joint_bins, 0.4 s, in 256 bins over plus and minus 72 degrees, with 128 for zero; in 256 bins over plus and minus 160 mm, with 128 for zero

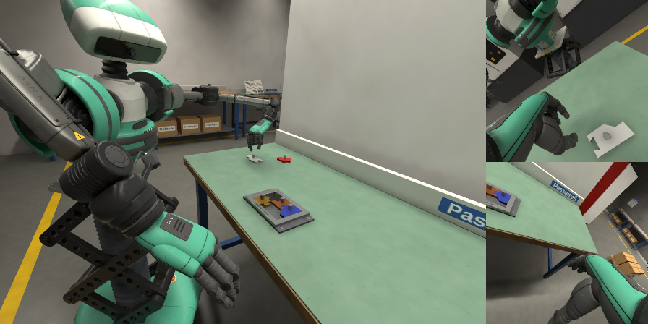R joints 13 147 -42 134 39 1 90, 369 -412 111, 0 0 -100, 100 0 0, 96, tips 15 -12 123, 21 106 124, 4 106 125, -13 107 122, -28 104 102. L joints 95 57 -91 71 120 -107 -123, 471 347 89, 0 0 -100, 76 65 0, 19, tips 15 -23 124, 15 -70 126, 6 -43 74, -10 -40 66, -22 -39 60. Torso joints 226. Base. Camera 448 -663 424, -3 93 -38, 100 4 3

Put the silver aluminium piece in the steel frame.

128 128 128 128 128 128 128 255 128 128 128 128 128 128 128 128 128 128 128 128 128 128 128 123 129 128 115 122 125 113 50 128 128 128 128 128 128 128 128 128 128 128 128 128 128 128 128 128 128 128
